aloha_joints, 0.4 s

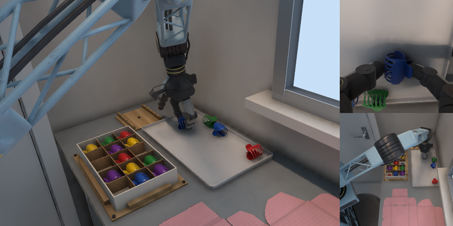R joints 25 56 43 87 -50 51 -19, 843 17 39, 10 -4 -99, 59 81 3, 34, tips 0 -30 176, 30 121 160, 0 27 178, -30 118 163. Torso joints 459. Base. Camera 47 -392 527, 77 45 -46, 47 -88 -8
[0.432, 0.971, 0.748, 1.520, -0.868, 0.892, -0.327, 0.22, 0.000, -0.030, 0.176, 0.030, 0.121, 0.160, 0.000, 0.027, 0.178, -0.030, 0.118, 0.163, 0.459, 0.000, 0.000, 0.000]

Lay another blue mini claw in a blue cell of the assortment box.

[0.431, 0.976, 0.747, 1.517, -0.866, 0.894, -0.329, 0.21, 0.000, -0.029, 0.175, 0.030, 0.121, 0.160, 0.000, 0.025, 0.177, -0.030, 0.121, 0.160, 0.459, 0.000, 0.000, 0.000]
